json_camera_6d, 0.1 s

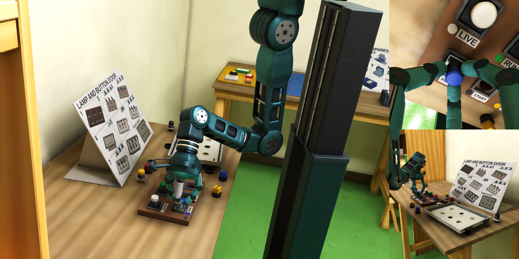R -40 204 1106, -11 90 41, 21 -39 90, 21, tips 0 -19 152, 16 9 153, -16 9 152. Base. Camera 696, 9 -90 -42
{"arm": {"position": [-0.040, 0.204, 1.106], "rotation": [-0.972, -0.182, 0.149, 0.210, -0.387, 0.898], "gripper": 0.021, "thumb": [0.000, -0.019, 0.152], "index": [0.016, 0.009, 0.153], "middle": [-0.016, 0.009, 0.152]}, "base": [0.000, 0.000, 0.000]}

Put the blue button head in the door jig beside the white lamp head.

{"arm": {"position": [-0.040, 0.200, 1.105], "rotation": [-0.972, -0.182, 0.149, 0.210, -0.387, 0.898], "gripper": 0.037, "thumb": [0.000, -0.028, 0.152], "index": [0.025, 0.014, 0.152], "middle": [-0.024, 0.014, 0.153]}, "base": [0.000, 0.000, 0.000]}
